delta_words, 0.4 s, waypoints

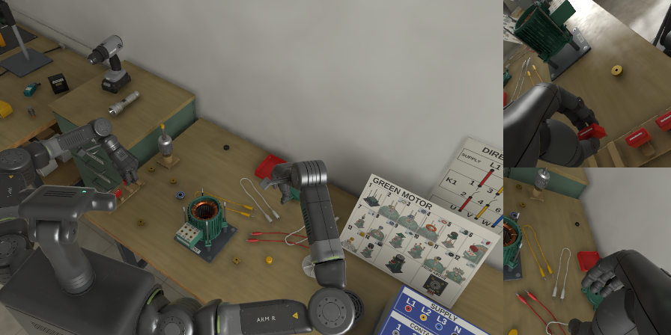R 129 874 678, 0 100 0, -27 0 96, 44, tips 15 17 124, 21 76 125, 4 76 125, -12 77 121, -28 79 109. L -412 1136 919, 0 100 0, -82 0 57, 8, tips 15 -36 124, 24 -58 125, 6 -60 125, -10 -42 56, -22 -42 51. Base. Camera 1225, 4 75 66, 100 -5 0

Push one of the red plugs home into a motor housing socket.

R near 1 tipaway 0 open 1t500499500i500500500m500501500r500499500l500500500 L right 108 up 66 near 106 tipnear 1 ccw 1 tipright 1 close 8t502486495i498509497m500507497r500500500l500500500 B500500500
